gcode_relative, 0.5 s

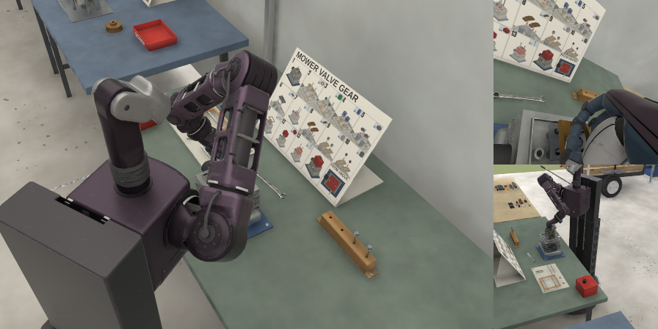R 400 29 187, 1 0 -100, 44 -90 0, 0, tips 17 33 89, 18 42 90, 6 38 53, -8 36 47, -18 35 43. Base. Camera -377 -467 1080, 62 34 -70, 49 -87 1

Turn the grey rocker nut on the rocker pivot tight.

G91 G1 X-1.5 Y1.1 Z0.8 A0.1 B-0.1 C-2.8 S13.3
M100 (thumb) -2.0 -15.4 5.1
M100 (index) -3.9 23.5 4.5
M100 (middle) 0.0 -1.1 9.4
M100 (ring) 0.2 -0.5 4.7
M100 (little) -0.7 -0.5 4.4
